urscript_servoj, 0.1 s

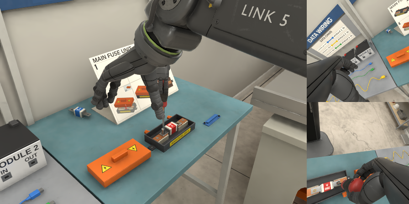R joints 105 13 -122 75 128 -60 -65, 535 -32 242, 13 -35 -93, -35 86 -38, 26, tips 13 21 104, 18 60 105, 3 60 105, -10 54 102, -23 56 92. L joints 38 111 -23 128 94 -61 33, 399 377 425, 0 0 -100, -100 0 0, 81, tips 13 10 103, 18 -89 104, 3 -90 105, -11 -90 102, -24 -88 86. Torso joints 883. Base. Camera 201 678 648, 40 -76 -51, -89 -46 -1
servoj([1.8282, 0.2212, -2.1343, 1.3045, 2.2350, -1.0523, -1.1366]) # right
rq_move(171) # right
set_thumb([0.013, 0.021, 0.104]) # right
set_index([0.018, 0.060, 0.105]) # right
set_middle([0.003, 0.060, 0.105]) # right
set_ring([-0.010, 0.054, 0.102]) # right
set_little([-0.023, 0.056, 0.092]) # right
servoj([0.6637, 1.9354, -0.3970, 2.2390, 1.6477, -1.0567, 0.5711]) # left
rq_move(0) # left
set_thumb([0.013, 0.010, 0.103]) # left
set_index([0.018, -0.089, 0.104]) # left
set_middle([0.003, -0.090, 0.105]) # left
set_ring([-0.011, -0.090, 0.102]) # left
set_little([-0.024, -0.088, 0.086]) # left
set_torso([0.883])
set_base([0.000, 0.000, 0.0000])

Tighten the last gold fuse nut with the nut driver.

servoj([1.8983, 0.2369, -2.2257, 1.4014, 2.1738, -0.8544, -0.4933]) # right
rq_move(217) # right
set_thumb([0.015, 0.035, 0.100]) # right
set_index([0.018, 0.049, 0.103]) # right
set_middle([0.004, 0.052, 0.103]) # right
set_little([-0.023, 0.055, 0.092]) # right
servoj([0.6644, 1.9360, -0.3980, 2.2397, 1.6476, -1.0562, 0.5713]) # left
set_base([0.000, 0.000, -0.0001])
